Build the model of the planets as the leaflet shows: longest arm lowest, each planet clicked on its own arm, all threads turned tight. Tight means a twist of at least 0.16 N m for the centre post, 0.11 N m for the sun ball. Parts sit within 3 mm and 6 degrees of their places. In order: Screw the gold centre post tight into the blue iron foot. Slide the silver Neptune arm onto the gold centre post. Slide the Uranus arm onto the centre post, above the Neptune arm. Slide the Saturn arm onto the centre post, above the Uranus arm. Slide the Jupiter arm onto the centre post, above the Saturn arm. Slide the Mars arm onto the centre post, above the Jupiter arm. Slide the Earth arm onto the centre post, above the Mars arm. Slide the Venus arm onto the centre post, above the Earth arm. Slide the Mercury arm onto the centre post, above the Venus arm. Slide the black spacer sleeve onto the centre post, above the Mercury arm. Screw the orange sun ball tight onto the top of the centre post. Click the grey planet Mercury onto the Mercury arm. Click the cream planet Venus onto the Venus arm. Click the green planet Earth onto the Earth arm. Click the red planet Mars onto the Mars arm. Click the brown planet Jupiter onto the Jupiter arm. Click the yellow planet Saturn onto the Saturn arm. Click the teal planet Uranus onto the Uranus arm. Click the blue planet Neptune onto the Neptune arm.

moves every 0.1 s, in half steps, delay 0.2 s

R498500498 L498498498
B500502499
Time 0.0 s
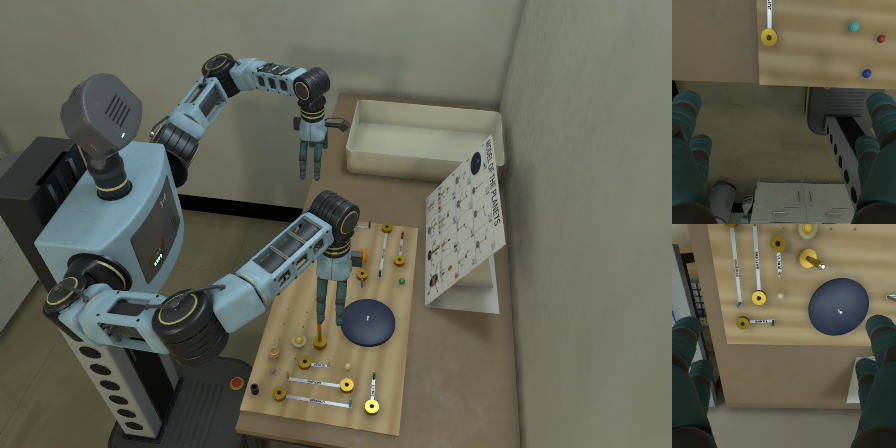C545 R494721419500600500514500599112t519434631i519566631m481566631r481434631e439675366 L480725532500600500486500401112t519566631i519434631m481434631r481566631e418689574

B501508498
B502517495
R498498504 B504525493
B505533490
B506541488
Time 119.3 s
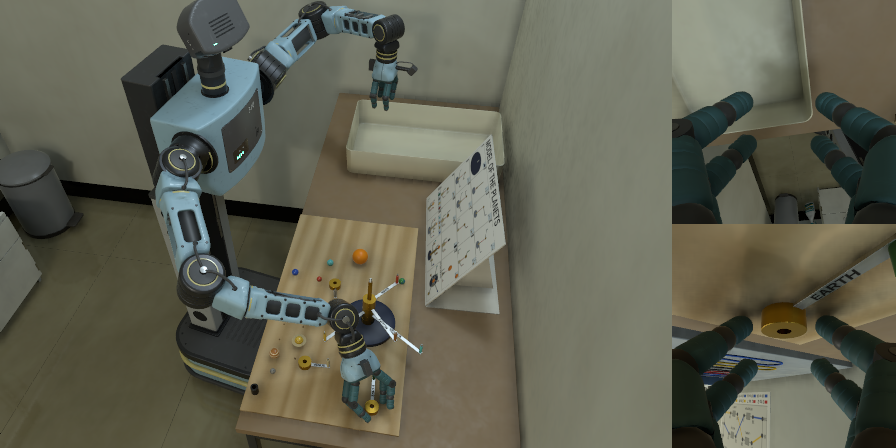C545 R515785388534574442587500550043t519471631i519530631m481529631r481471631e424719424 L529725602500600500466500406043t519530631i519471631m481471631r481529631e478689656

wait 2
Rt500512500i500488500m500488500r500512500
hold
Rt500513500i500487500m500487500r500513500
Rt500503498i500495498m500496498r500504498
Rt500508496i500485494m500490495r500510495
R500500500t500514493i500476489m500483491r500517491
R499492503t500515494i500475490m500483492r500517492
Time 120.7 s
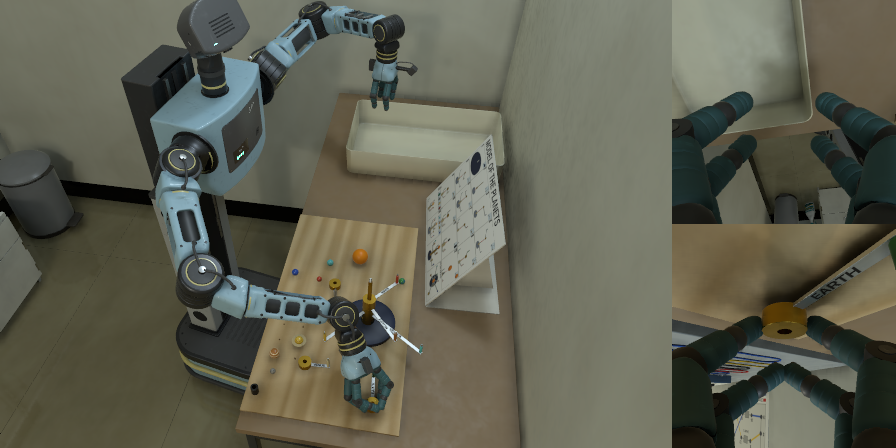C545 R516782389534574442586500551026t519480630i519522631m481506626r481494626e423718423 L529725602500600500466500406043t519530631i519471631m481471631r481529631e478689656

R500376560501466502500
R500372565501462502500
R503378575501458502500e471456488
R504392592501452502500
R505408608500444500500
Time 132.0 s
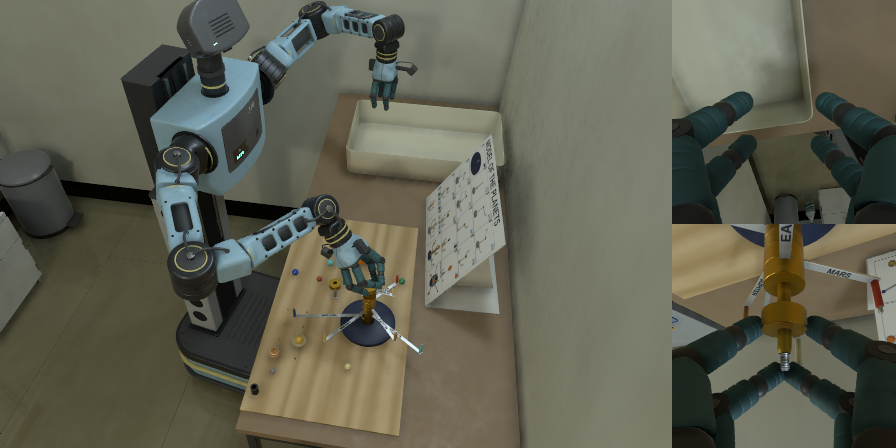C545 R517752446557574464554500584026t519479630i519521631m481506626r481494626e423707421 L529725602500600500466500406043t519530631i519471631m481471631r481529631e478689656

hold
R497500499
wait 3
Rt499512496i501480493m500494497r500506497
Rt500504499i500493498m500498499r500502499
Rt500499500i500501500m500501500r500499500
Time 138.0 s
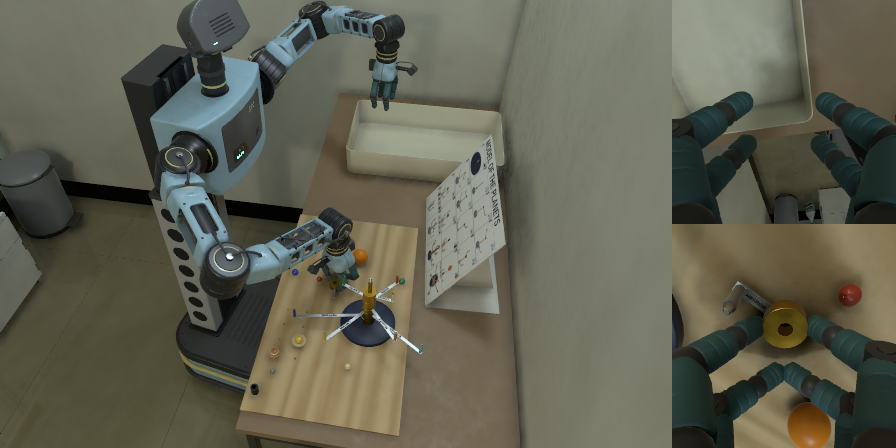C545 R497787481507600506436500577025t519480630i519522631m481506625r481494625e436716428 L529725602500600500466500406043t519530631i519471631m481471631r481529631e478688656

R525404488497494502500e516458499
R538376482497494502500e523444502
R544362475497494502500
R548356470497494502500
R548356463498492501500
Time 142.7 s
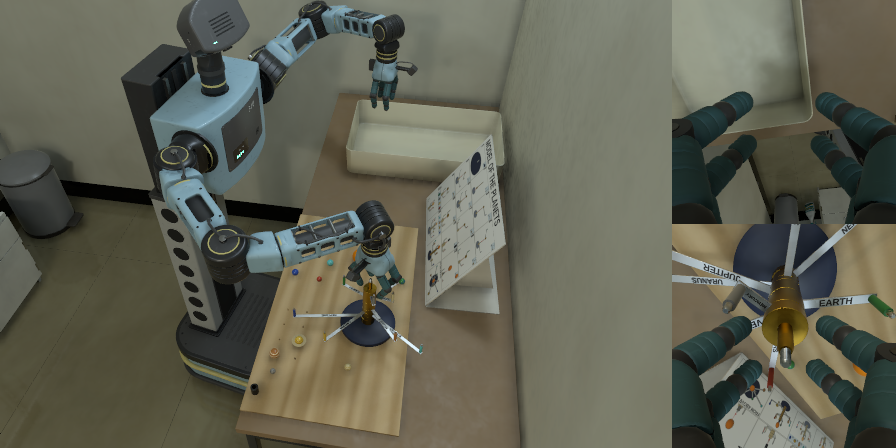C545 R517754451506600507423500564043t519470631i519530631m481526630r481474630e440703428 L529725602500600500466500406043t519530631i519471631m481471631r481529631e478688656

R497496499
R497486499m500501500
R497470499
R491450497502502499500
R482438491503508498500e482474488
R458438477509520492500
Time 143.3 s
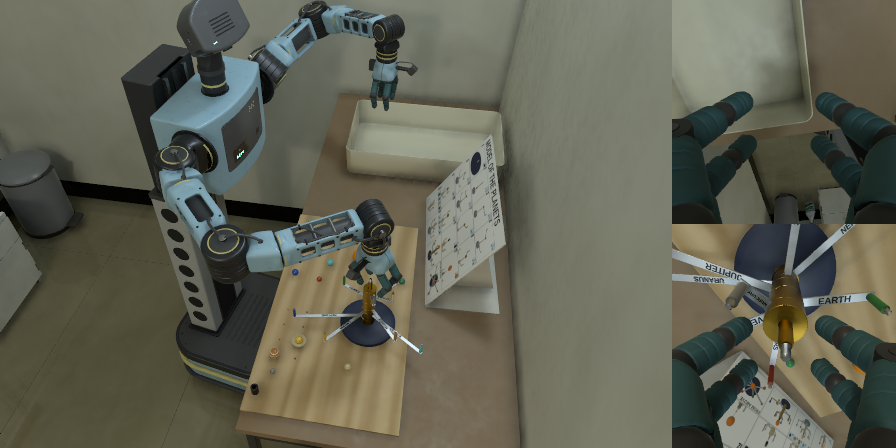C545 R517752451506600507423500564043t518471631i519530631m481529631r481471631e440702428 L529725602500600500466500406043t519530631i519471631m481471631r481529631e478688656

R435448461514534486500
R407474444518548481500
R387500432521560474500
R376524427520564472500
R373538426517566472500
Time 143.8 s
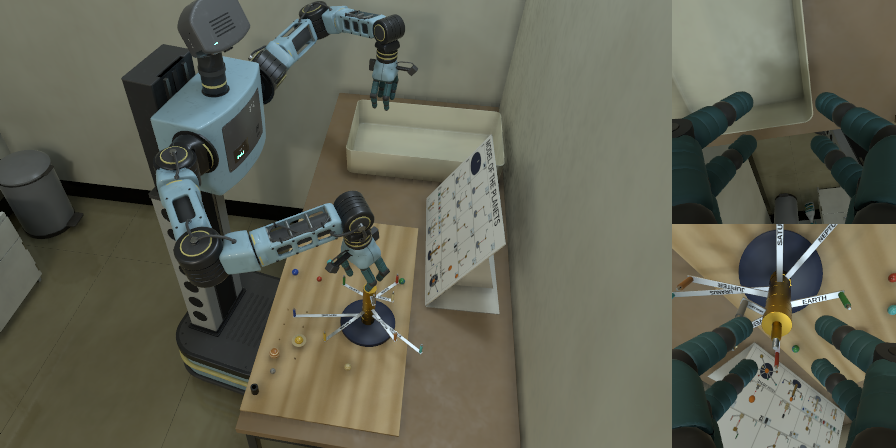C545 R508741446515598511436501577043t518471631i519530631m481530631r481471631e426699421 L529725603500600500466500406043t519530631i519471631m481471631r481529631e478689656

R376548427512566475500
R379558427509566477500
R384566428504568478500e344472552
R387572429503568479500e367474560
R392576428500570478500e388474563
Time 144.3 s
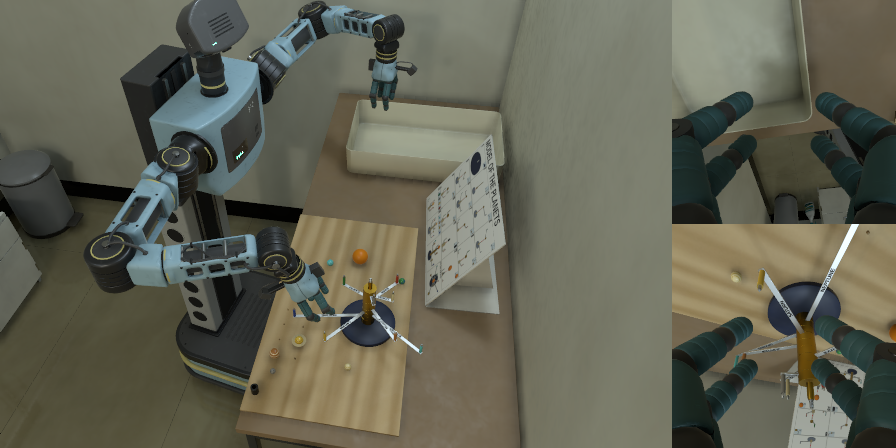C545 R483749430541591508480501598043t518471631i519530631m481530631r481471631e384698420 L529725602500600500466500406043t519530631i519471631m481471631r481529631e478688656

R393578427497572478500e409478561
R397578429493570476500e427486556
R399576433492568477500e438504551
R413570443491560480500e451528542
R432560452492550484500
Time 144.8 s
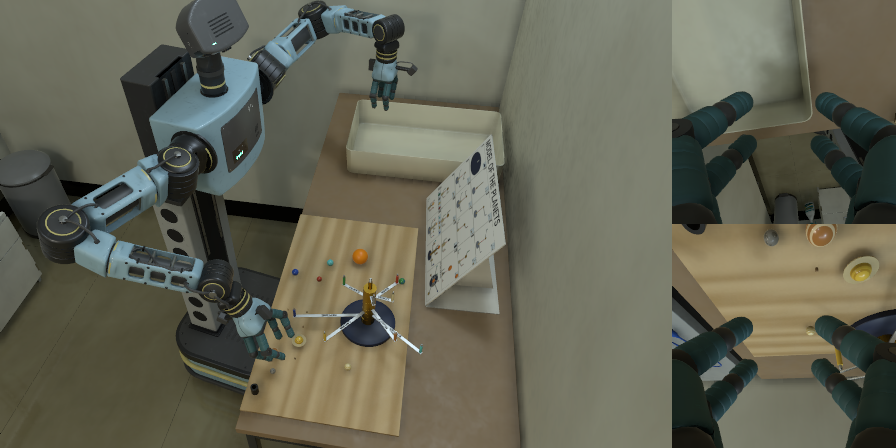C545 R460765413553582481532500595043t518471631i519530631m481530631r481471631e360693433 L529725602500600500466500406043t519530631i519471631m481471631r481529631e478688656

R457546464493536490500
R476532475494524494500
R488518486
hold
hold
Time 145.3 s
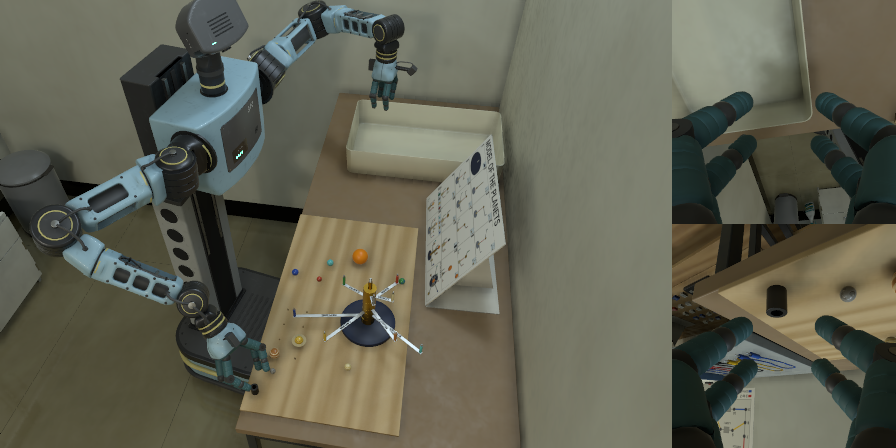C545 R447777402552575459562499578043t518471631i519530631m481530631r481471631e352699440 L529725602500600500466500406043t519530631i519471631m481471631r481529631e478688656

hold
R502504499t500505500i500495500m500495500r500505500
R507510496
R513518491i500495500m500495500r500505500
R517524489i500497499
R514524488t500506498i500489497m500490497r500510497
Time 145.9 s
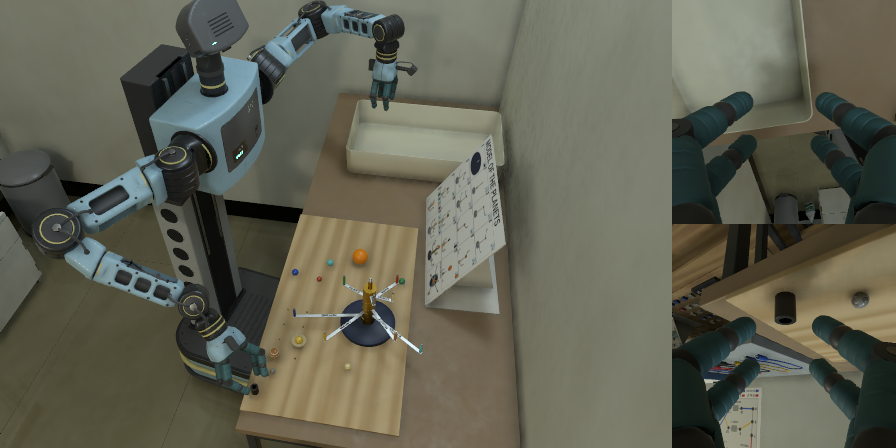C545 R446779401551574457564500577036t518474631i519527631m481527631r481474631e353701439 L529725602500600500466500406043t519530631i519471631m481471631r481529631e478688656

R509520492t500503500i500495499m500495499r500505499
Rt500508498i500487496m500487496r500513496
R500504500t500499501i500504501m500503501r500497501
Ri500505502
hold
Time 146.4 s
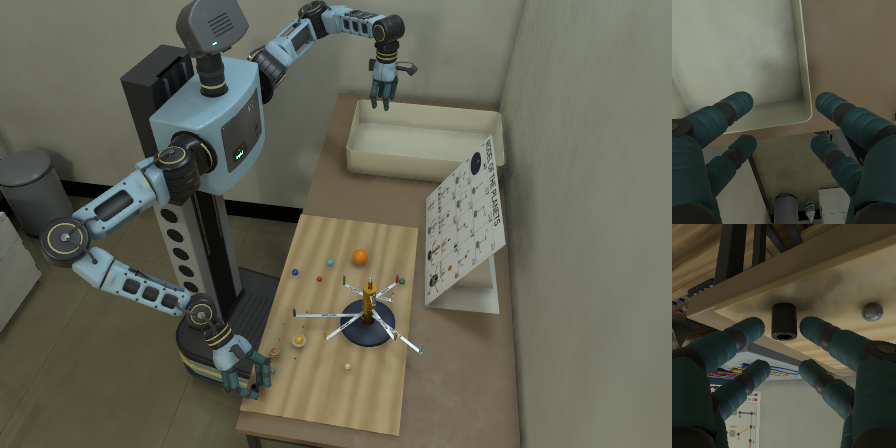C545 R449784399552574457564500577021t518480630i519517629m481518629r481483629e357703436 L529725602500600500466500406043t519530631i519471631m481471631r481529631e478688656

Rr500496501
Rt500504501i500496501m500497501r500503501
Rt500504500i500495500
Rt500505500i500494500m500496500r500504500
Rt500506500i500494500m500495500r500505500
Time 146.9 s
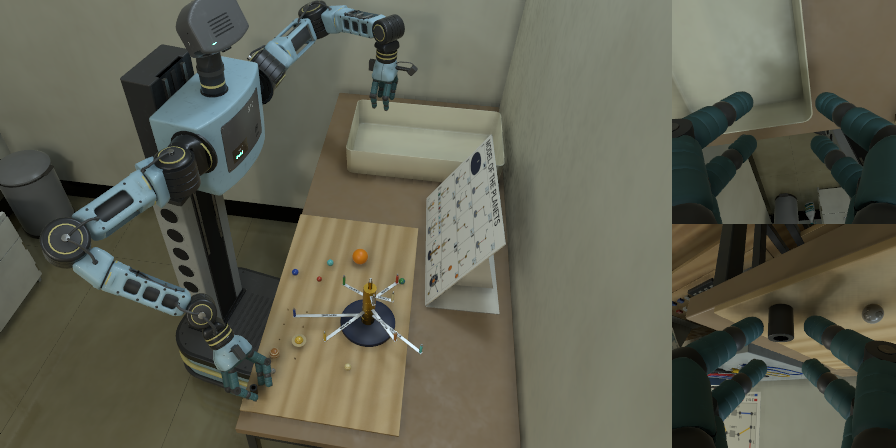C545 R449784399551574457564500577026t518479631i519521631m481522631r481479631e357703436 L529725602500600500466500406043t519530631i519471631m481471631r481529631e478688656

Ri500494500m500495500r500505500
Rt500503500i500497500m500495500r500505500
Rt500499499i500499499m500495500r500505500
Rm500495500r500505500
Rm500495500r500505500
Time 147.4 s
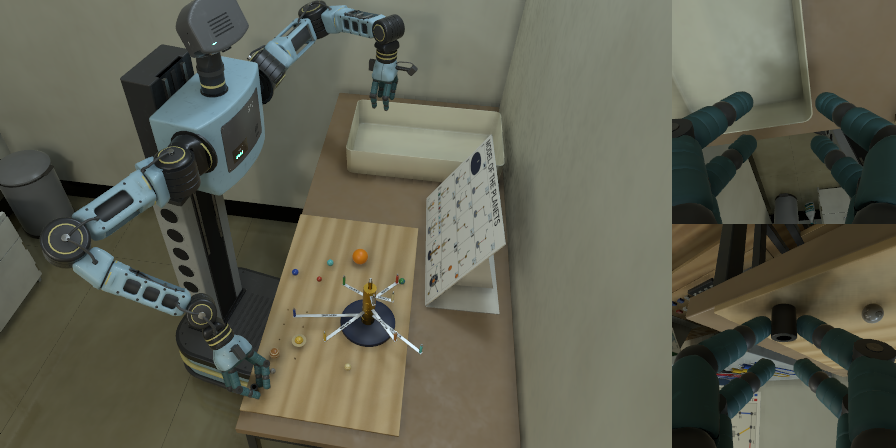C545 R449784399551574457564500577015t518485632i519516632m481515631r481486631e357703436 L529725602500600500466500406043t519530631i519471631m481471631r481529631e478688656

Rm500495500r500505500
Rm500495500r500505500
Rr500503500
Rt500503499i500494498m500496498r500504498
Rt500506498i500489496m500491495r500509495
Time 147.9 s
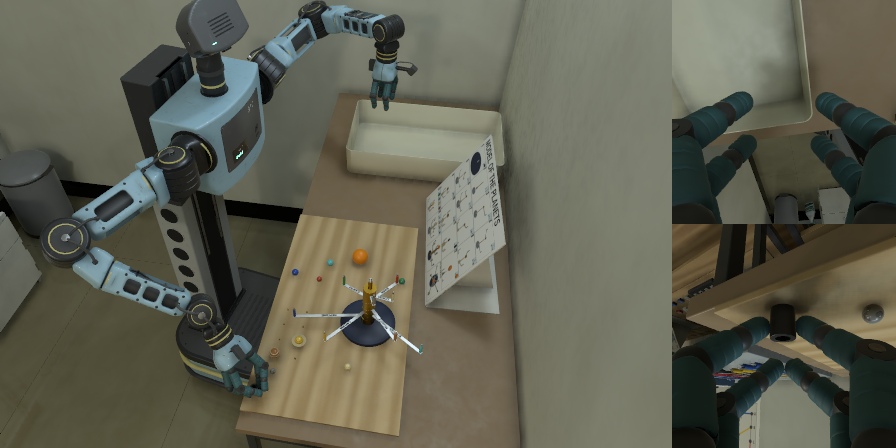C545 R449784399551574457564500577016t518483631i519516631m481507631r481493631e357703436 L529725602500600500466500406043t519530631i519471631m481471631r481529631e478688656

R498496501t500508497i500486494m500488493r500512493
R502486503i500488495m500489494r500511494
R510468508500496500500t500508498
R531442518501490502500e501484497
R552420530501484502500
R574402542501480502500t500508497
R586394553501478502500
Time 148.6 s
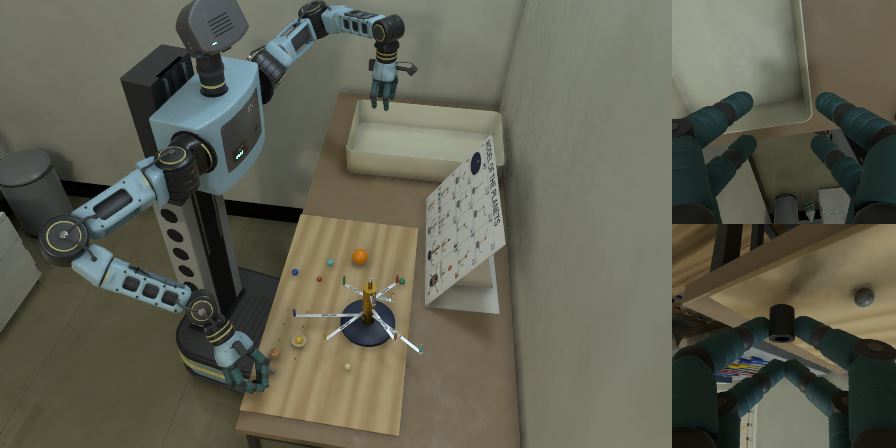C545 R451779400552574458562500578013t518484631i519513630m481506630r481494630e357701436 L529725602500600500466500406043t519530631i519471631m481471631r481529631e478688656

R598398564500480500500
R605410574499482498500
R610424581498484497500
R613432585501486497500
R614436587501488497500
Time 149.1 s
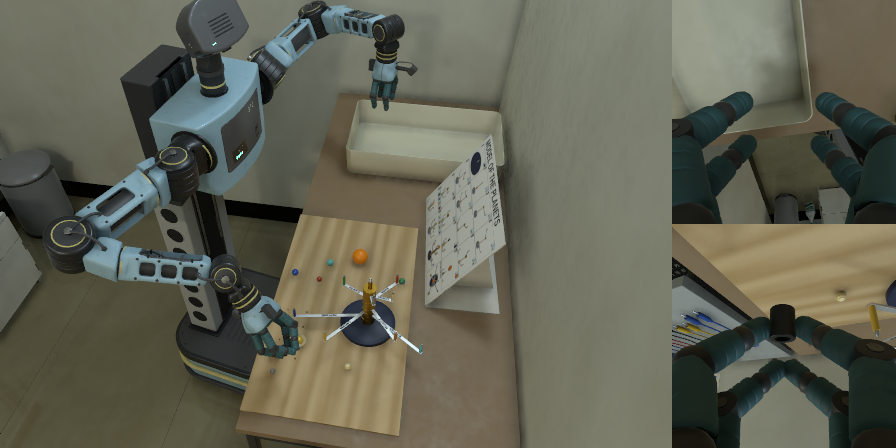C545 R470759412556575466551500586013t518485630i519514630m481506630r481494630e365699429 L529725602500600500466500406043t519530631i519471631m481471631r481529631e478688656

R615438589501488497500
R616440590499488498500
R615442589499486498500e647484478 Le498500501
R610448585499488498500e639478491
R600454577499488498500
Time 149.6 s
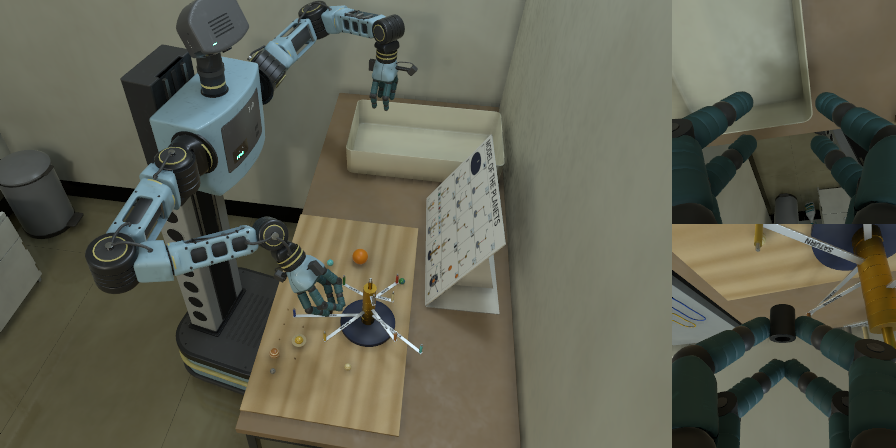C545 R495745430560575472542500591013t518485630i519514630m481506630r481494630e391699419 L529725602500600500466500406043t519530631i519471631m481471631r481529631e478688656

R575470561
R551482543502494499500
R525494522502496499500
hold
hold
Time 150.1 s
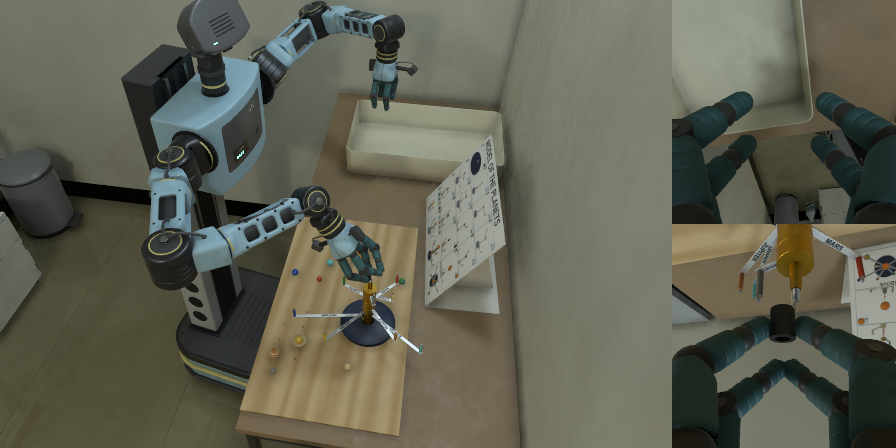C545 R516737446562575476536501593013t518485630i519514630m481506630r481494630e416695419 L529725602500600500466500406043t519530631i519471631m481471631r481529631e478688656

hold
hold
hold
hold
R497508499
R498518501
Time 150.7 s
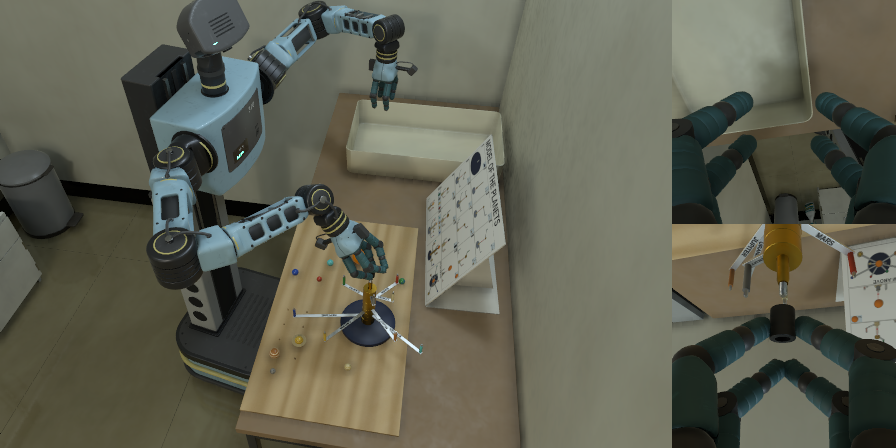C545 R517736447562575477535500594013t518485630i519514630m481506630r481494630e417695419 L529725602500600500466500406043t519530631i519471631m481471631r481529631e478688656

R498528501
R498532501
R497536499
R497540499
R497536499
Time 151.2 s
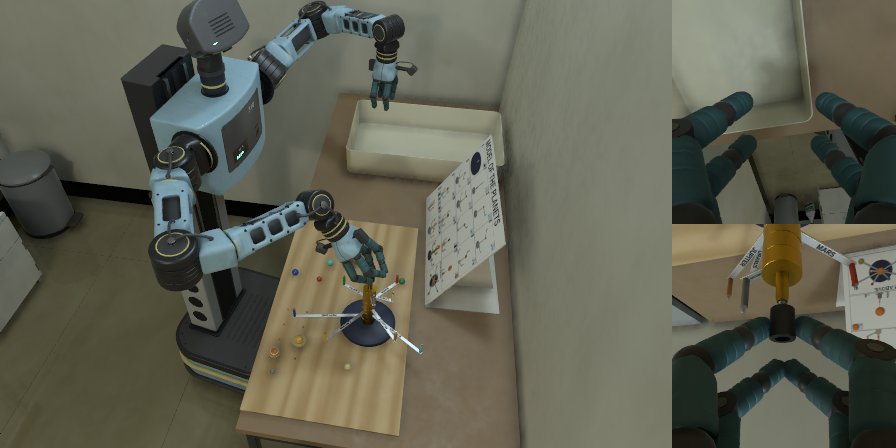C545 R517741447562575477535500594013t518485630i519514630m481506630r481494630e418697419 L529725602500600500466500406043t519530631i519471631m481471631r481529631e478688656

R497528499
R497516499
hold
hold
hold
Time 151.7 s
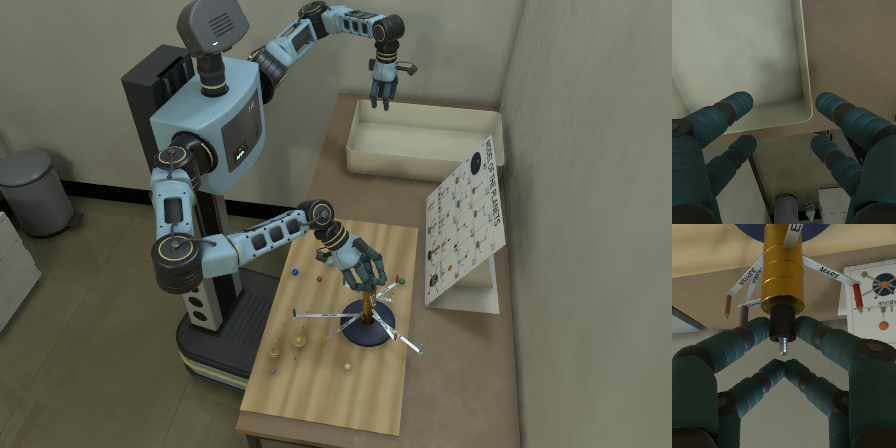C545 R517748447562575477535500594013t518485630i519514630m481506630r481494630e418699419 L529725602500600500466500406043t519530631i519471631m481471631r481529631e478688656

Rt500506498i500491497m500492496r500508496
Rt500502499i500497499m500497499r500503499
Rt500499500i500501500m500501500r500499500
Rt500497500i500503500m500503500r500497500
Rt500495500i500505500m500505500r500495500
Rt500483500i500517500m500521500r500479500
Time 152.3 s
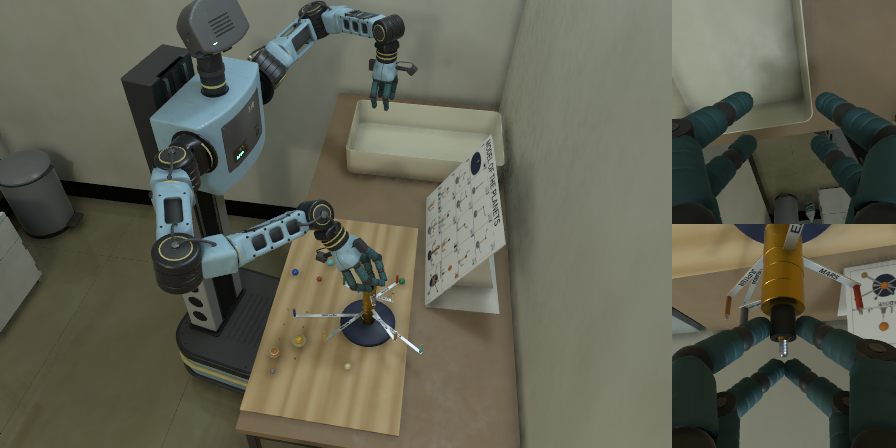C545 R517748447562575477535500594016t518484630i519516631m481507631r481493631e418699419 L529725602500600500466500406043t519530631i519471631m481471631r481529631e478688656

Rt500487500i500513500
Rt500493500i500509500m500516500r500484500
Rr500492500
hold
hold
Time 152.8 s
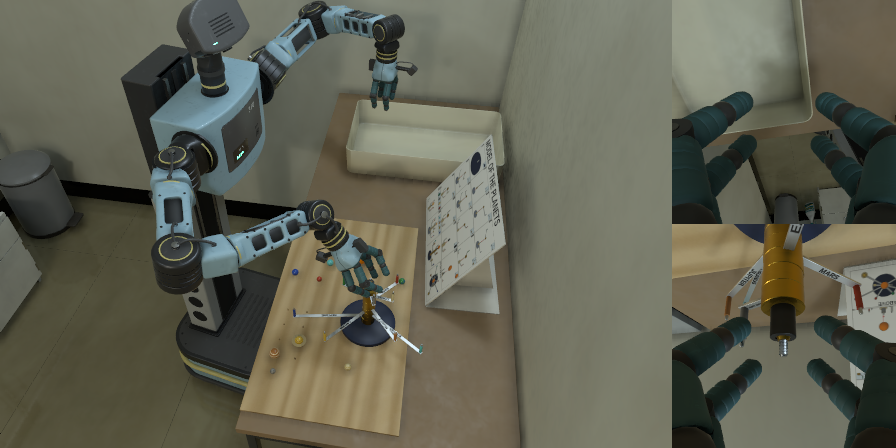C545 R517748447562575477535500594043t518470631i519529631m481527631r481473631e418699419 L529725602500600500466500406043t519530631i519471631m481471631r481529631e478688656

hold
R496498501
R486494504
R473488511
R458478523499496503500
R446472541503490508500
R446474570506476520500e496480501 Le500498500
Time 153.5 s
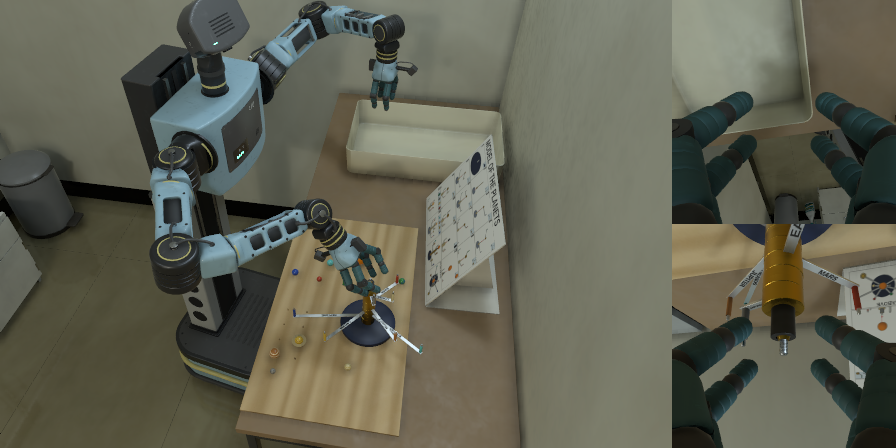C545 R515747448562575477535500594043t518470631i519530631m481529631r481471631e417699419 L529725602500600500466500406043t519530631i519471631m481471631r481529631e478688656

R455484595507464532500e525476505
R476518608507452543500
R498552612506444549500
R515582613502440554500
R523598613500438553500
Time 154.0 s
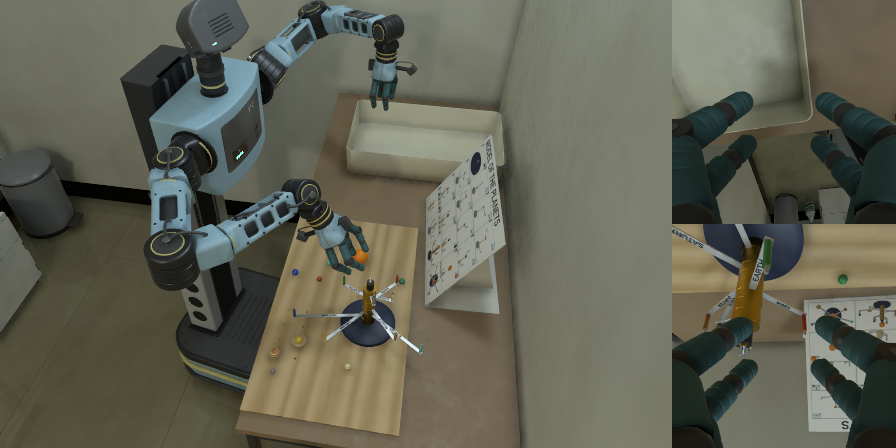C545 R505744463553584490517501599043t518470631i519530631m481529631r481471631e418696419 L529725602500600500466500406043t519530631i519471631m481471631r481529631e478688656

R524604614493438551500
R520602612491438547500e635526593
R515592601488446539500
R509578585490456531500
R504560560492470520500
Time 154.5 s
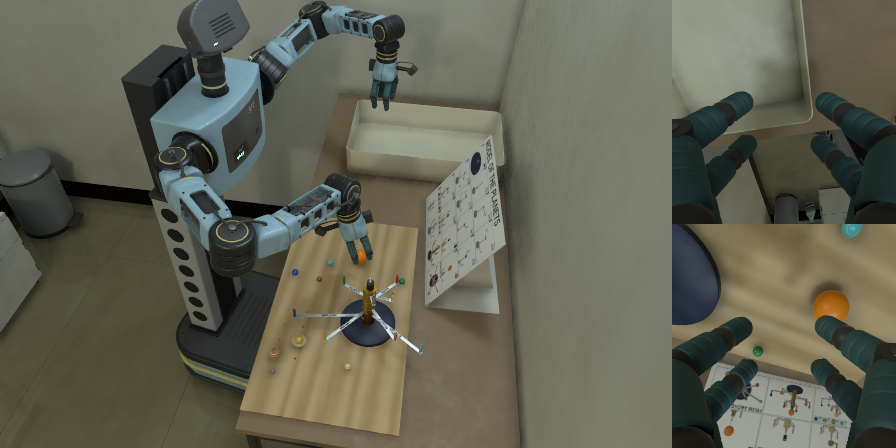C545 R509764487517598504472501596043t518470631i519530631m481529631r481471631e445700432 L529725602500600500466500406043t519530631i519471631m481471631r481529631e478688656

R501542538495480511500
R501522516
R499510506498496501500
hold
hold
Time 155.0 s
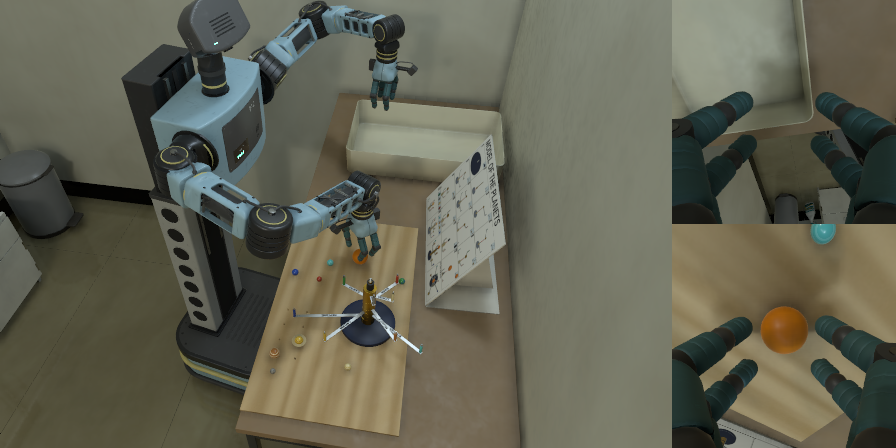C545 R511777500500600500450500587043t518470631i519530631m481529631r481471631e459705446 L529725603500600500466500406043t519530631i519471631m481471631r481529631e478688656

hold
R497504499
R499512498
R498526497
R498534497
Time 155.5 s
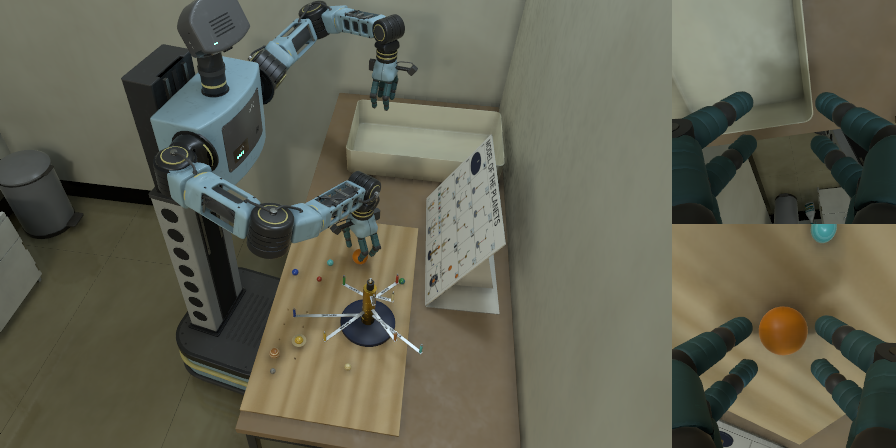C545 R511778500500600500450500587043t518470631i519530631m481529631r481471631e459705446 L529725603500600500466500406043t519530631i519471631m481471631r481529631e478688656

R497534499
R497526499501500497500
R497514499
hold
hold
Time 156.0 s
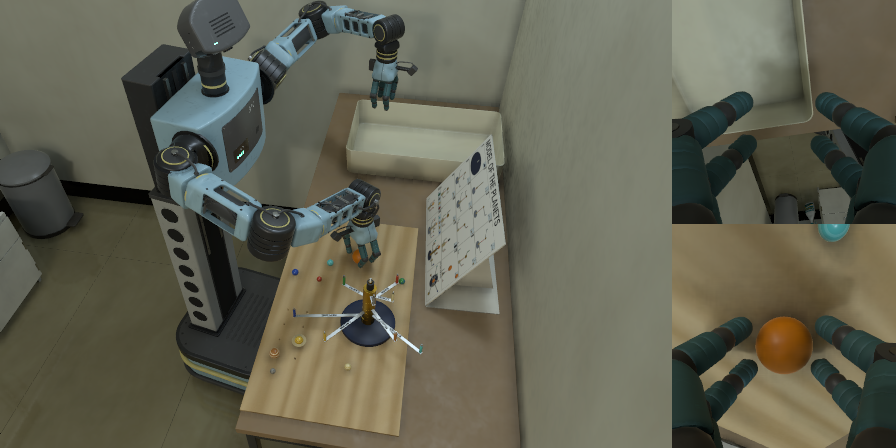C545 R511784500500600500450500587043t518470631i519530631m481529631r481471631e459708447 L529725603500600500466500406043t519530631i519471631m481471631r481529631e478688656

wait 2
Rt500505500i500494500m500495500r500506500
Rt500511500i500488500m500489500r500512500
Rt500511500i500488500m500489500r500512500
Rt500511500i500488500m500489500r500512500
Rt501500500i500497499m500498499r500502499
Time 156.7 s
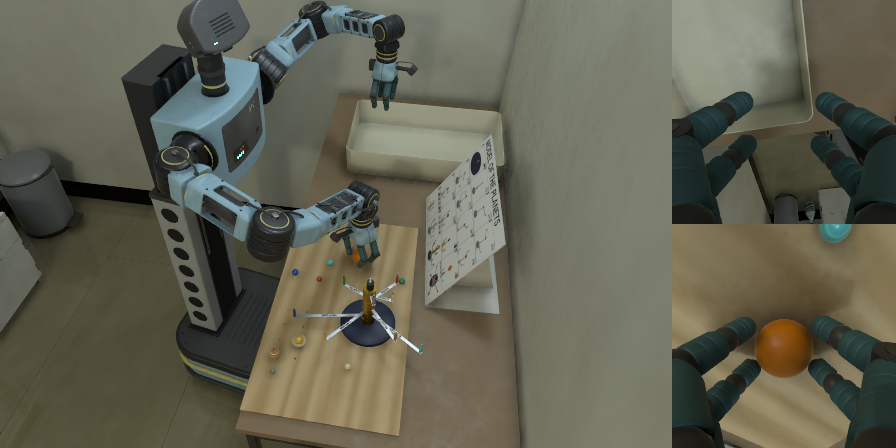C545 R511785500501600500450500587034t518475631i519525631m481525631r481476631e459708447 L529725603500600500466500406043t519530631i519471631m481471631r481529631e478688656

Rt500504498i500491497m500492497r500508497
Rt500508497i500485494m500486495r500514494
R499500498t500510496i500484493m500485494r500516493
R499498498t500509497i500485494m500486495r500515494
R499486496500498500500
R499470491500496500500
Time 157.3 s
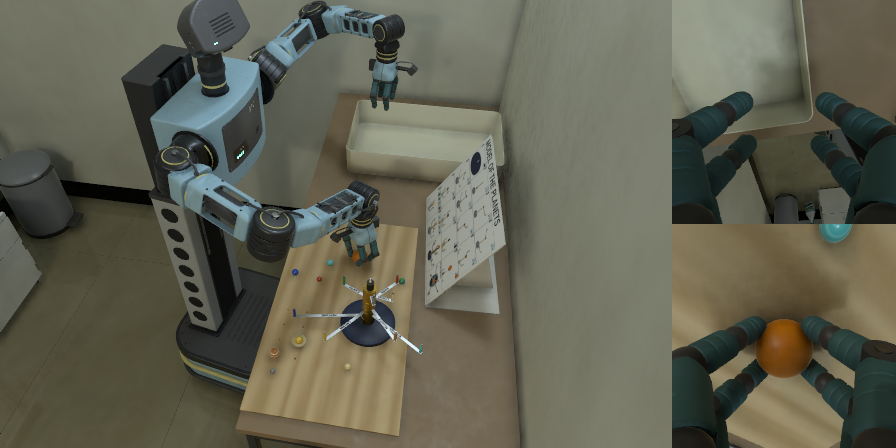C545 R511785500501600500450500587023t519481630i519520631m481520630r481481631e459708447 L529725603500600500466500406043t519530631i519471631m481471631r481529631e478688656

R500444476498492501500
R504420459498488501500
R509398441499482503500e483448471
R511386427499478503500
R513380419499474503500
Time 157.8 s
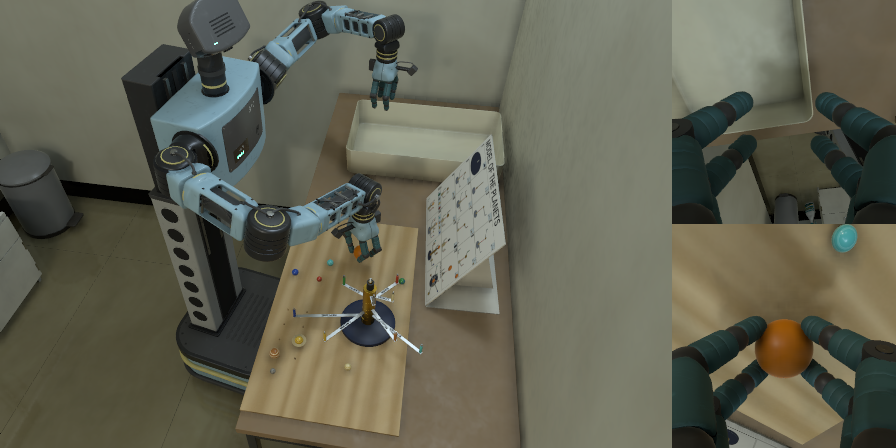C545 R511775495500600499446501584023t519481630i519520631m481520630r481481631e458705444 L529725603500600500466500406043t519530631i519471631m481471631r481529631e478688656

R512382410498470504500
R507398399498464501500
R505412386500456500500e459466465
R501426376500450500500e454470464
R499432373500448500500
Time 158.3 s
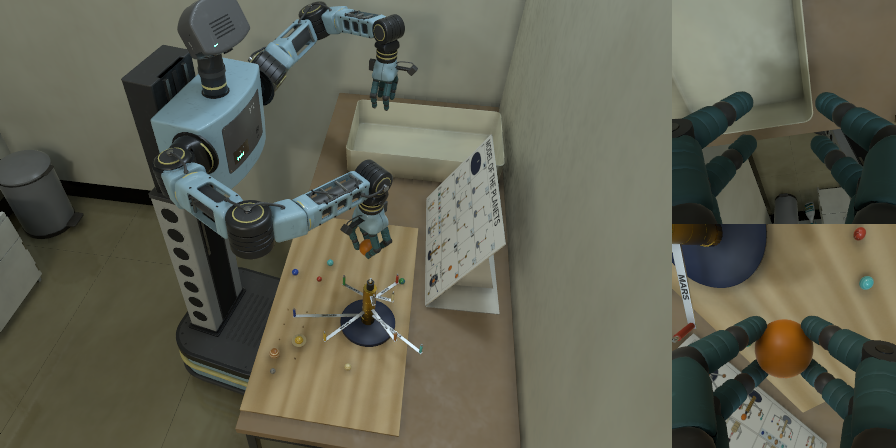C545 R514751477499600499429500570023t519481630i519520631m481520630r481481631e451694437 L529725603500600500466500406043t519530631i519471631m481471631r481529631e478689656

R497446384500452500500
R495456400500460500500
R496474426500470500500
R496488452500480500500
R498498475
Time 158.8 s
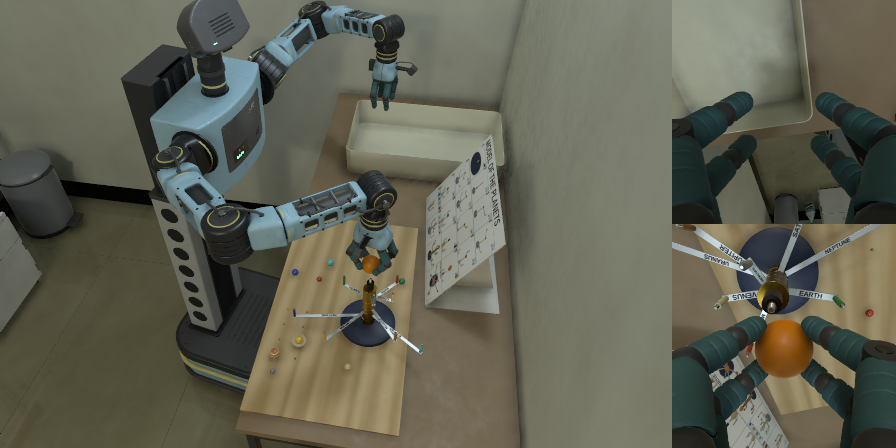C545 R514739452500600500409500541023t519481630i519520631m481520630r481481631e442690430 L529725602500600500466500406043t519530631i519471631m481471631r481529631e478688656

R498500489
hold
R497498499499500498500
hold
hold
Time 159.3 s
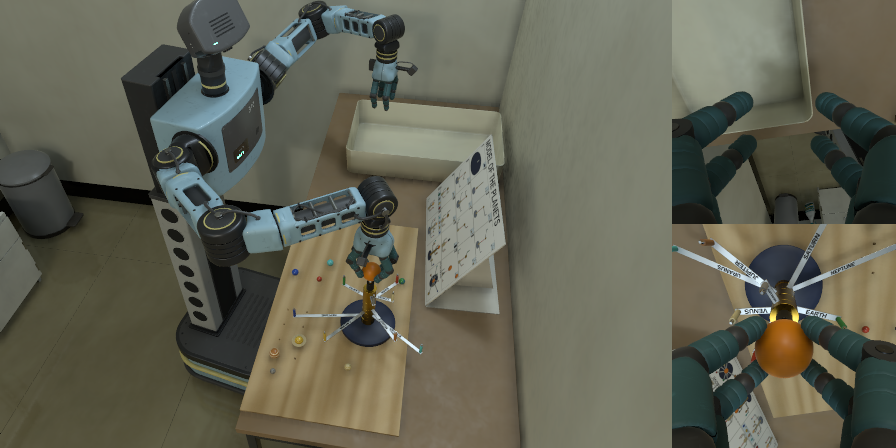C545 R514738448499600500406499535023t519481630i519520631m481520630r481481631e440690429 L529725602500600500466500406043t519530631i519471631m481471631r481529631e478688656

R497500499
R498504501
R497508502
R497510502
R496510501
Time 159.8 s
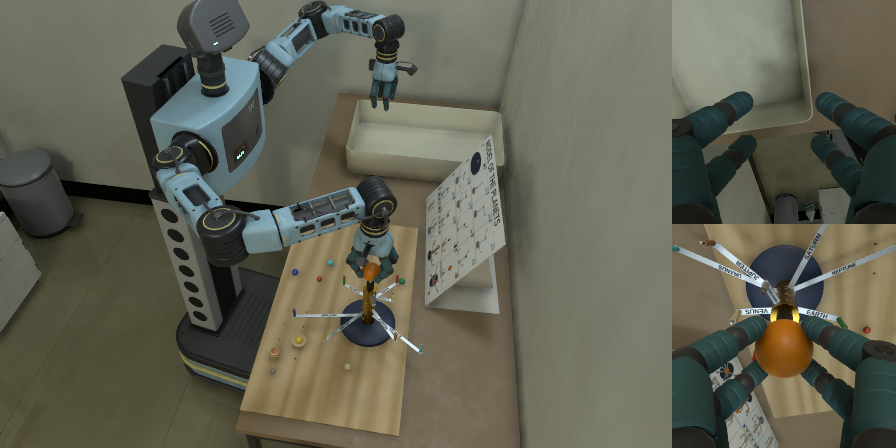C545 R514738448500600500406500535023t519481630i519520631m481520630r481481631e440690429 L529725602500600500466500406043t519530631i519471631m481471631r481529631e478688656

R497510499
R497512499
R497512499
R497510499
hold
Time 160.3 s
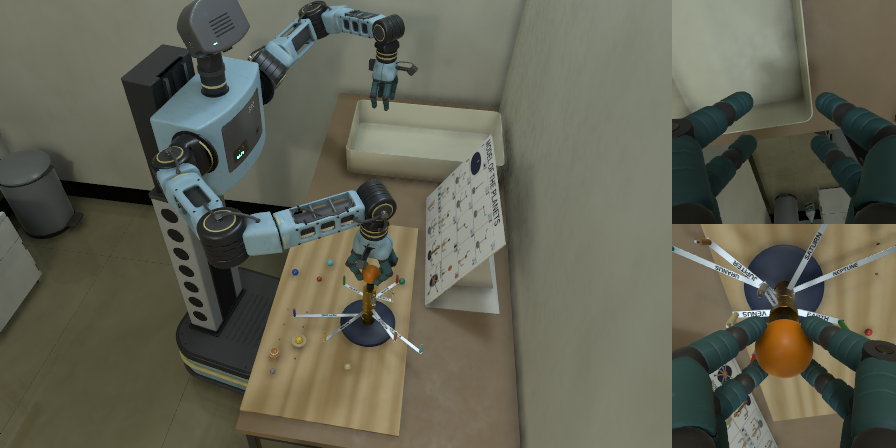C545 R514741448500600500406500535023t519481630i519520631m481520630r481481631e440691429 L529725602500600500466500406043t519530631i519471631m481471631r481529631e478688656

R497502499
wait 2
R497502499500528500500t499509497i501483494m501484494r501517494
R497502499500558500500t499510496i501482493m501483493r501517493e504496502
R497502499500592500500i501482493m501483493r501518493
R497502499500612500500i501482493m501483493r501518493
